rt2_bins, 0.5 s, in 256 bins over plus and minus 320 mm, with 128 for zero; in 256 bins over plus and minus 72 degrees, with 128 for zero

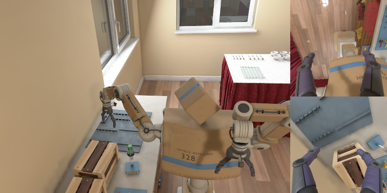R -325 -637 228, 7 -3 -100, 53 85 1, 100, tips 0 -59 146, 0 58 146. L 249 132 439, 0 0 -100, 0 -100 0, 126, tips 0 75 146, 0 -74 147. Base. Camera 1032 -76 1271, -85 -17 -50, -17 98 -6

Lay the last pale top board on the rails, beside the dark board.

0 127 129 129 129 128 128 52 128 128 128 128 128 128 128 128 128 128 128 128 0 128 128 128 128 128 128 128 128 128
